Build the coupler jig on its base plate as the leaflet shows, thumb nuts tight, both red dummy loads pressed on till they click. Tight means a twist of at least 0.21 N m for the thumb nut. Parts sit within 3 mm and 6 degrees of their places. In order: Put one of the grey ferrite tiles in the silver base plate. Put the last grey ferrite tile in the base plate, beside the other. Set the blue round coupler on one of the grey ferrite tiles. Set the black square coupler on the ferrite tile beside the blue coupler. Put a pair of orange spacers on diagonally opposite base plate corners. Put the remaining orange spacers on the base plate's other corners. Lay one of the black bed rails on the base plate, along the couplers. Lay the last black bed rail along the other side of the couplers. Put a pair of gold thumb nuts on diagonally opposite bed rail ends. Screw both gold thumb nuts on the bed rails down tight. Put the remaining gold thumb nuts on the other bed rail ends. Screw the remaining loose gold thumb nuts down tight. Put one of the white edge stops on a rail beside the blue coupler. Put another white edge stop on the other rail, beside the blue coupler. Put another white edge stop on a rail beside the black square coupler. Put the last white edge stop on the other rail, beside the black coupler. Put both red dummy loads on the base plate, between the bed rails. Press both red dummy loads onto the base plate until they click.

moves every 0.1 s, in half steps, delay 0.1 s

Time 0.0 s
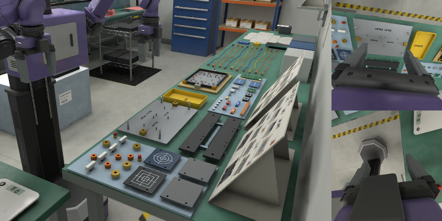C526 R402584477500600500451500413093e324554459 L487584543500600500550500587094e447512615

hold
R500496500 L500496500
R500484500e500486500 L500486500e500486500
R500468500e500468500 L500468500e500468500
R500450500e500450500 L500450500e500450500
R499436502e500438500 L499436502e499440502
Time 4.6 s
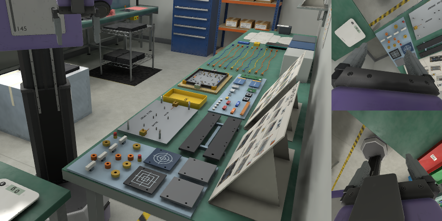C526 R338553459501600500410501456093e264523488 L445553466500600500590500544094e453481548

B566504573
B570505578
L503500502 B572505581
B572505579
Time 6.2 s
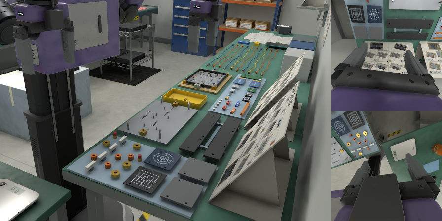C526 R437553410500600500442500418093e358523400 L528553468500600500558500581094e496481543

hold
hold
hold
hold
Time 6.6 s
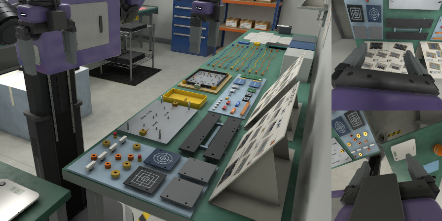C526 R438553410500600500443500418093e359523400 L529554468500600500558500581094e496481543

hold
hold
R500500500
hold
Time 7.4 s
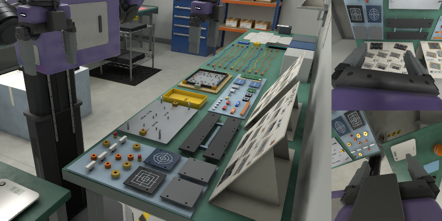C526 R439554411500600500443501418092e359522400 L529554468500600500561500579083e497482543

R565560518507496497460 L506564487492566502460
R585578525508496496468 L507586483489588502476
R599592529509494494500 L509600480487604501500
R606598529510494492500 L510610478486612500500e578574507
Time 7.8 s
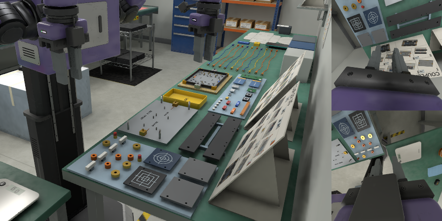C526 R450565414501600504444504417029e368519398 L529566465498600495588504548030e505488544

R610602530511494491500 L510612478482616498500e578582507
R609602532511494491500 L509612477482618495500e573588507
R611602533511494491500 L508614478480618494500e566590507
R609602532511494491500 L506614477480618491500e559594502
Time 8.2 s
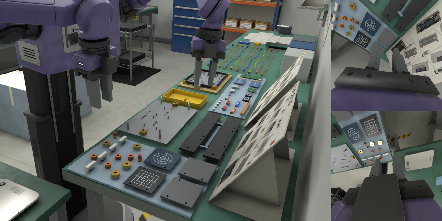C526 R467581418504599510447511416029e384517395 L531584462494599489599504486030e517501545

R609602532511496491500 L508614478479616488500e552596502
R609602532511496491500 L509614477477616487500e545600502
R611602533511496491500 L509612477477616484500e539604500
R611602533511494491500 L510612478475616483500
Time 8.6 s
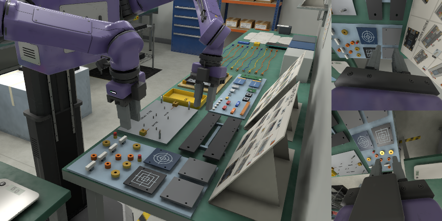C526 R484597423507598516450518415029e401522395 L532602458491598482571494430030e524516545

R611602533511494491500e609562522 L509612477475616480500
R611600533510494490500e603570527 L510614478473614479500
R610600534510496490500e600576535 L509612477473612476500
R608600533510496490500e599580544 L508612478473608476500
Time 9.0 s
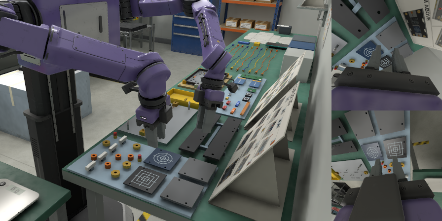C526 R502612428510597522453524415029e418532399 L534619454487596476516478404030e528533544

R608602533510496490500 L506606480474598477500
R607600532508496491500 L506594485478582480500
R599596529508496491500 L505576489483560483500
R585586525507496493500 L505552493488538489500
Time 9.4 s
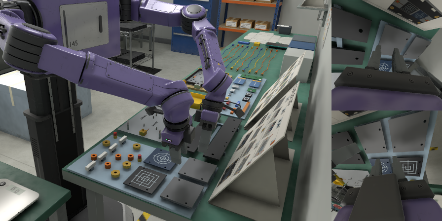C526 R518628432513595528456530415029e434545409 L535635452485594471467467411030e527547542

R565572518 L502532497493520493500
R541552511503498495500
R523532506
R511516502
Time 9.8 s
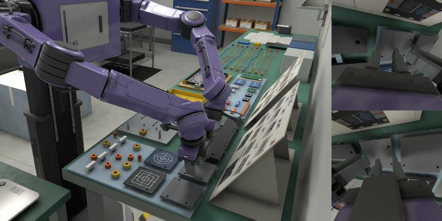C526 R526638435514594531458534416029e441554418 L535639451485594469458466416030e527550542

hold
hold
L500500500
hold
hold
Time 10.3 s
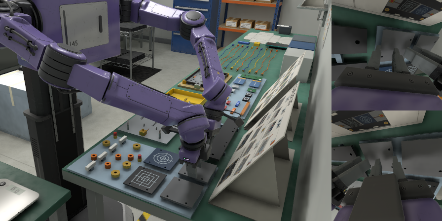C526 R527639435515594530459534416029e442555418 L535639451485594469458466416030e527550542

R497504498 L498504499
R494508498 L498508499
R494516498 L497516501
R496520499e496518502 L497520501
R499522502 L498524499
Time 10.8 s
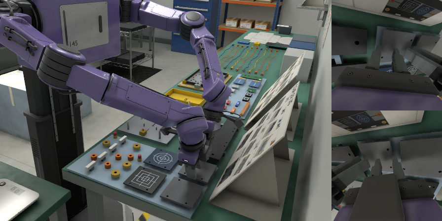C526 R526641434515594530459534416029e441555418 L534641451485594469458466416030e526551541

R501522503 L499522497
R504518508 L498518492
R506512512 L494510488
R505502513 L492500487
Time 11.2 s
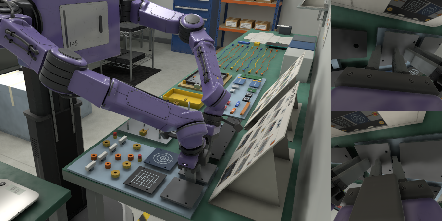C526 R526644435515594531459534416030e442558420 L534644450485594469458466416031e525553540

R504492508 L494492491
R504478508 L496478492
R504464508 L496464495
R502450511 L495450497e509478511
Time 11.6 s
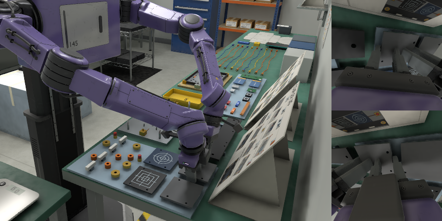C526 R527642435514594530458533415031e442557420 L534642450486594470458467415032e526552539

R500440514 L493438500e511472522
R493438524 L485438511e514466532
R484444540 L479442527
R473458564 L466458549
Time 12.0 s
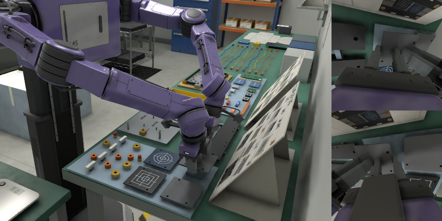C526 R526634437514595529458533415031e440550416 L533633452486594470458467415032e528546544

R464472584e483468476 L457472573
R456484603e488476482 L449484589
R450490614 L442492601
R447494619 L439494606
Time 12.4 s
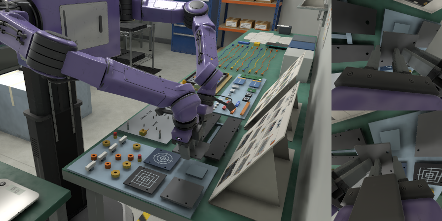C526 R520630450515595529458533415032e438545413 L527630465486594470458467415033e531540556

R445494622 L438496608
R443496621e510472510 L437496609e497484600
R442498623e514476515 L437496609e491492605
R443498621e518478520 L437496609e484498611
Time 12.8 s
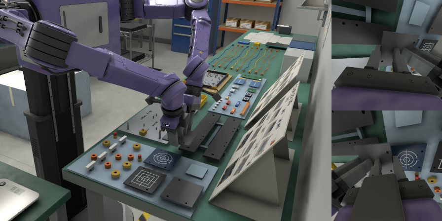C526 R512630468515595529458533415031e439540414 L519630482486594470458467415032e531537572

R443498621e523480526 L437498609
R445496622 L437498609
R445496622 L437498609
R443498621 L438498608
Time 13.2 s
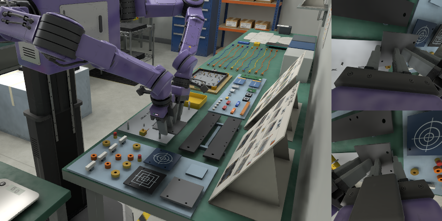C526 R504630483515595529458533415032e442538417 L511630498486594470458467415032e528537585

R443498621e537478555 L438498608
R446502613e536488557 L440502602
R452506605 L445508593
R460516586 L453518575
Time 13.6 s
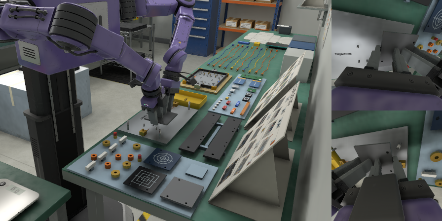C526 R495631503515595529458532415032e449533427 L502630517486594470458467415033e517540608

R471528567 L464528555
R481538545 L476538532
R491542528 L485542514
R497536515 L491538503
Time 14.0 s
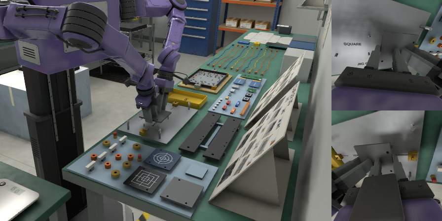C526 R491636511514595529458533415032e453535434 L498636525486594470458467415033e512543614

R500526510e504528505 L495528497
R502514508e499520497
Re499516497 L495506494
hold
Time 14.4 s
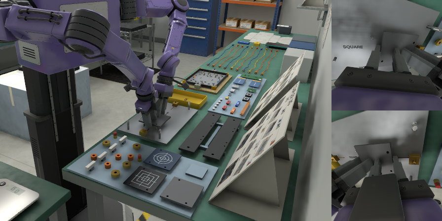C526 R491640511514595529458533415032e453538434 L498640526486594470458467415033e514543612

R501498506
hold
hold
R503500507 L496500495496498502500
R502500508504498498500 L495502497
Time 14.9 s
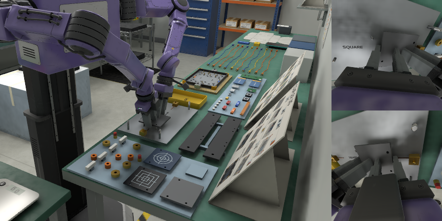C526 R491640511514595529458533415032e453538434 L498640525486594470458467415033e514543612

R502502508 L495504497
R502504508 L495504497
R503506507 L496506495
R503506507 L496506495499500502500
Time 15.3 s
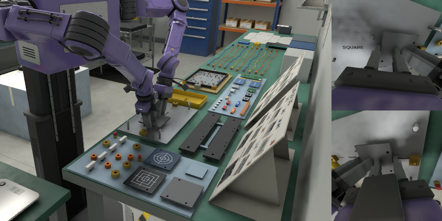C526 R491641511514594530459533415032e453539434 L498641526486594470459466415033e514543612

R502506504 L496508495
R501506503 L497506498e500506500
R500506500 L498506499
R498504499 L499504502
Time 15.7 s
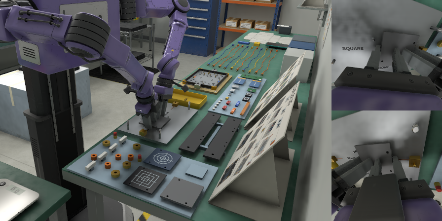C526 R491642511515594530459534415031e453540434 L498642526486594470459467415032e514543612

R498502499
hold
hold
hold
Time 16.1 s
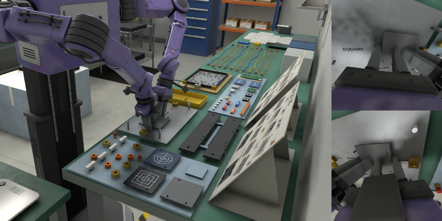C526 R491642511515594531459534415030e453541434 L498643526485594469459466415031e514544612

L500498500
R499498497 L501498503
R498494496 L501494503
R498490496 L502490504
R498482496 L502482504
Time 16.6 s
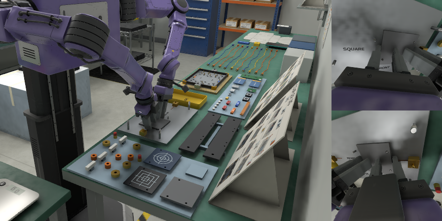C526 R490642511515594531459534415029e453540433 L498642526485594469459466415030e513544613

R499476497 L501476506
R500464493498496499500 L504460505
R503454485498488496500 L507448500
R508448464494470491500 L512444482
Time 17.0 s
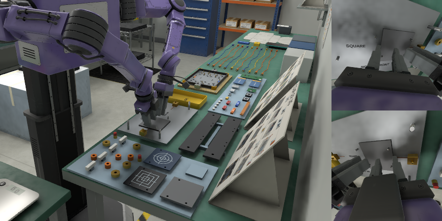C526 R490637510515594531461534415029e452536432 L499637527485594469459466415030e509544617

R512452440491448484500e467480443 L517448458
R522468408488424475500e453498424 L524464427
R527482383487404469500e440518410 L528480400
R532494366485392465500e433528410 L531492381e595470366
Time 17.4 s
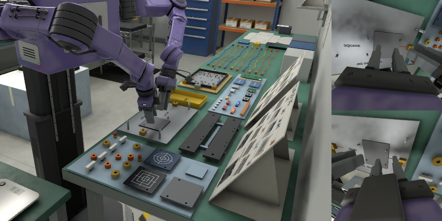C526 R493631498515594531496532405029e446534422 L502630519485594469459466415030e516540610

R533498360482386463500e428536414 L530496372
R533500357480382462500e429540427 L529498370
R532500359480382462500e429538434 L528496368
R533500357481380460500e433540446 L528498368
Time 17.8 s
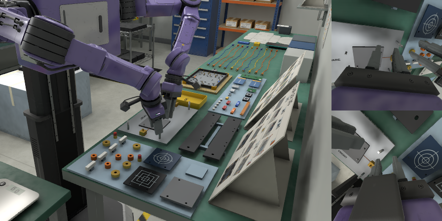C526 R498631476515594531557517420029e435540409 L506630499485594470459466415030e528537587

R534500359481380460500e439540455 L530498368
R533500357481380460500e445540464 L530498368
R533504357481382460500e455538474 L530500368
R532502359481382460500e460540480 L530498368
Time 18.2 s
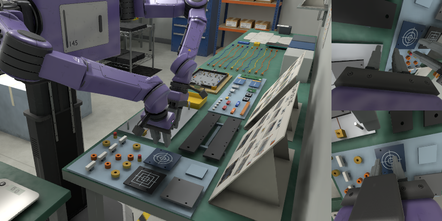C526 R503631454515594531595495471029e426547403 L511630478485594470459466415030e531537567

R532500359481382460500e472538488 L532498369
R532500359480382459500e476538493 L532500369498500499500
R533500357480382459500e490534500 L534500370
R532502362481384460500e502536508 L532500369
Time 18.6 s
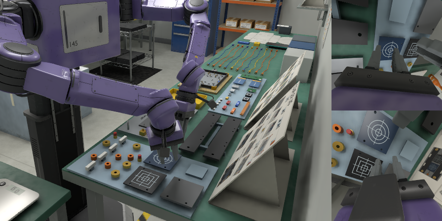C526 R508631432515594531591475534029e421552402 L515630457485594470459466415030e529540549

R530504368482388463500 L534500370
R526514389484404467500 L531502373
R521524410487424474500 L529508381
R515534443491450482500 L523518397498500499500
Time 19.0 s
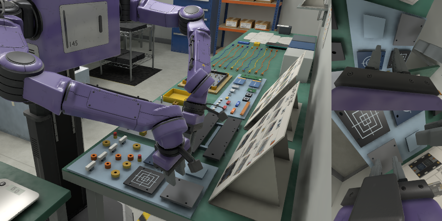C526 R512632414515594531558466574029e423556403 L519630440484594470459466415030e525545536

R510540468495472489500 L516528416
R505536489496488495500 L509540445
R502526497 L504544466
R500514500 L501540484
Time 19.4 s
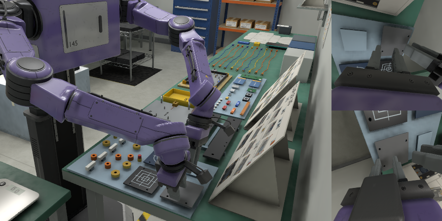C526 R513638408515594531542465584029e426560407 L521635426484594470459466416030e514553520

L500532493
hold
hold
hold
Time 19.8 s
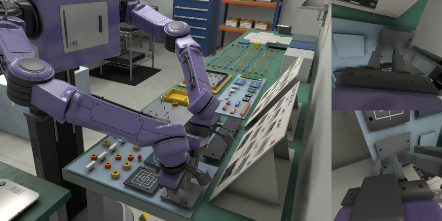C526 R513639408515594531542466584029e426561407 L521639425485594469459466416030e511556518

hold
R498504499 L500506500
R497510498 L500512500500502500500
R497518498 L497518501
R498522499 L500522500
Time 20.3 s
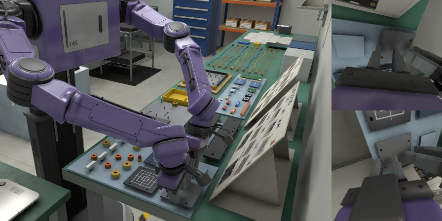C526 R512640408515594530542466584029e426561407 L521640425485594469458466416030e511557518

R499524502 L498524499
R501522506 L498522496
R503516509 L494514491
R505508513 L494508488
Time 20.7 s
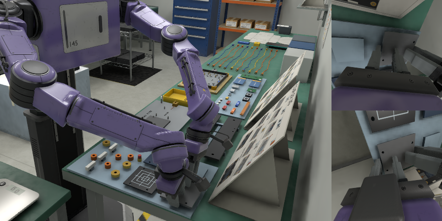C526 R513644409515594531542466584029e427563409 L521644424485594469458466416030e508560516

R506498512 L494498488
R505488511 L496488492
R504474508 L496474492
R503458509e489488488 L496460495
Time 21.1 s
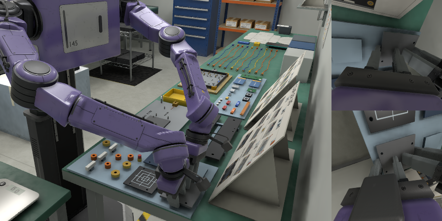C526 R513643409515594530542467584031e428562408 L521643424485594470458467416032e507559515

R502444511 L494444498e528470519
R502436518 L494436505
R501440534 L494438520
R499448555 L492448540
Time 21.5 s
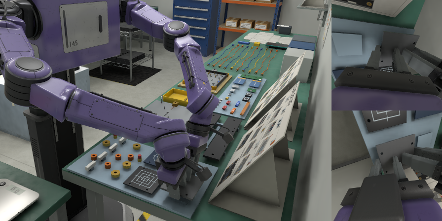C526 R513635410515594529543467584031e425559406 L520635425485594470458467416032e513554519

R496464580 L488464567
R492476604 L486476590
R491486622 L484486608
R490492631e500498500 L481492618e558462610
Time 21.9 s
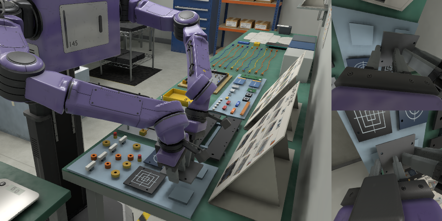C526 R512630423515595529543467584031e423556403 L520630437486594470458467416032e523546531

R489496636 L481494623e546466612
R488496637 L481496623e538472611
R488496637 L481496623e529472613
R488496637 L480496625e523478615
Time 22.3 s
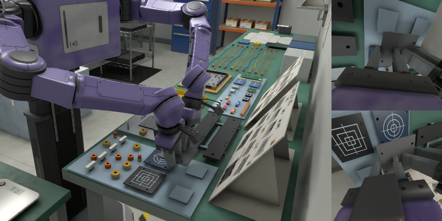C526 R510630440515595529543467584031e424556404 L518630454486594470458467416032e528542544

R488496637 L481496626
R487498639 L481496626
R488496637504498498500e540502530 L483498624499498502500
R488498637e544506535 L481498623
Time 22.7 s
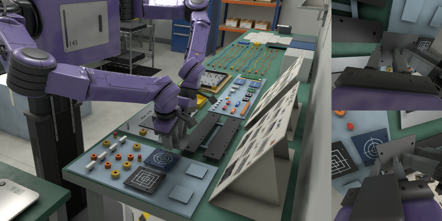C526 R509630462515595529542467585031e430555408 L516630477486594470458467416032e531537567

R488496637e546504539 L481498623
R486496636503498499500e550504547 L481496623
R488496637e551504552 L483496624
R488496637e552506558 L483498624
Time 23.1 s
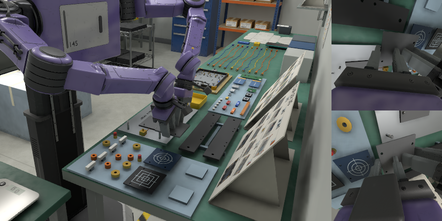C526 R507630482515594529542467585031e437555414 L514630497486594470458467415032e528537586

R488496637e553506564 L481498623
R486496636e551504567 L481498623
R486496636e549504573 L482498621
R486496636e548506579 L481498623
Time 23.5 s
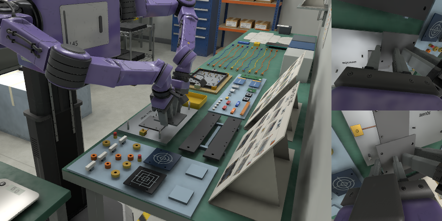C526 R505630502515595529542467585031e446555424 L513630517486594470458467415032e517540608

R486496636e546508585 L482498621
R485496635e540508586 L482500621
R487500627e535512587 L482504614
R488508616 L483510602
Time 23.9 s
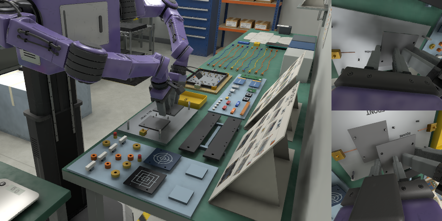C526 R503630522515595529542468585032e453556437 L511630537486594470458467415033e496546627

R491520594 L486522580
R493530570 L489532555
R495538545 L491540530
R499540526 L495542511
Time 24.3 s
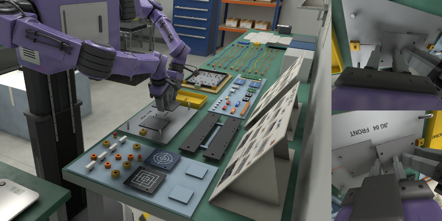C526 R502635534515595529542468585032e455559448 L510634548486594470458467415033e483548633

R499534516 L494534501
R499524509 L496524495
hold
R500504507
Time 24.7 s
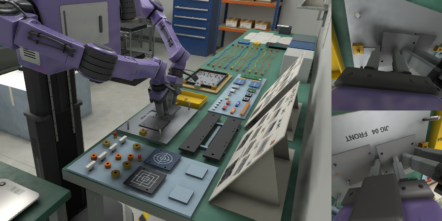C526 R502639535515595529542467585032e455561449 L509640550486594471458467415033e485548632

L496500492
R500498507
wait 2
R500498507 L496498492
R500500507503498499500e496514502 L496500492
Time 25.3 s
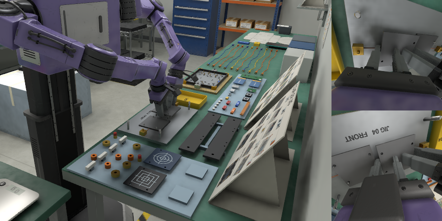C526 R502640535515594529542467585032e455561450 L510640550486595471458467415033e485548632

R500502507e496512502 L496502492496498502500
R500504507 L496504492
R500504507 L496504492
R500506507 L497506493
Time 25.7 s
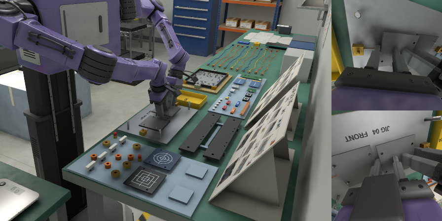C526 R502641535514595529541467585032e455563450 L509641549486594470459467415033e486548632

R500506507 L496506495
R499506504 L498506496
R498504503 L498506499
R497504501 L500504500
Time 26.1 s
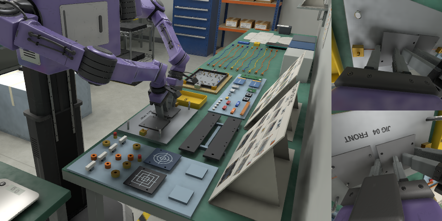C526 R502642535514594529541467585031e454563450 L510642550485594470459467415032e486548632

hold
hold
hold
R498498499 L500498500
